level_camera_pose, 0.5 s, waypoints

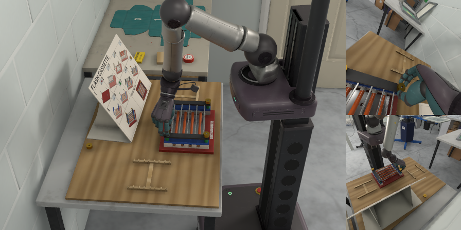R -41 1243 1430, 0 100 0, -34 0 -94, 16, tips 14 30 124, 24 62 125, 5 61 125, -9 40 59, -21 40 53. Base. Camera 1345, -1 63 78, 100 1 0
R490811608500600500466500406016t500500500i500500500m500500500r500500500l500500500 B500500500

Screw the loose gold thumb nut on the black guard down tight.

R490811608501600500441500420002t505530487i497484494m500485493r499501498l500501498
